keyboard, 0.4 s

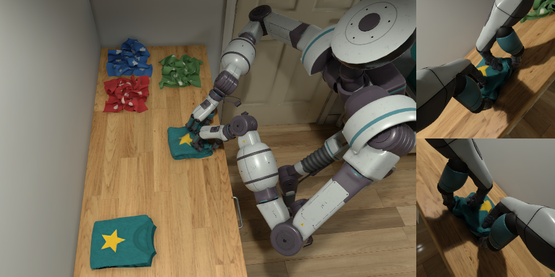R 24 1195 981, -13 99 -3, -80 -12 -59, 27, tips 22 33 153, 30 80 155, 6 81 154. L 56 1192 875, -13 99 -2, 97 12 -22, 27, tips 22 -32 153, 30 -80 155, 6 -80 154. Base. Camera 2019, 4 79 61, 100 -5 0

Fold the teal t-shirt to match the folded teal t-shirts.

R> a5 s3 j1 x14 thumb -1 5 0 index 0 -6 1 middle 0 -6 0 L> a6 j2 x13 thumb -1 -4 0 index 0 3 0 middle 0 6 0
